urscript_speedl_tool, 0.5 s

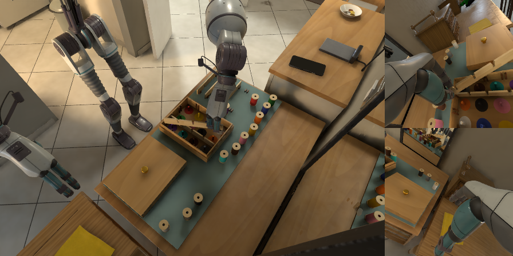R -397 646 246, 0 100 0, 79 0 -61, 119, tips 21 -14 152, 30 130 154, 6 130 155. L 72 753 478, 0 100 -5, 22 5 98, 0, tips 22 -48 153, 29 -68 154, 6 -67 155. Camera 899, -1 85 52, 100 1 0

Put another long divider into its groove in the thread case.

speedl(in_tool([0.000, 0.000, 0.000, 0.00, 0.00, 0.00]), a=5) # right
rq_move(0) # right
set_thumb([0.000, 0.000, 0.000]) # right
set_index([0.000, 0.000, 0.000]) # right
set_middle([0.000, 0.000, 0.000]) # right
speedl(in_tool([-0.015, 0.058, 0.009, 0.03, 0.01, 0.69]), a=5) # left
rq_move(255) # left
set_thumb([0.000, 0.000, 0.000]) # left
set_index([0.000, 0.000, 0.000]) # left
set_middle([0.000, 0.000, 0.000]) # left
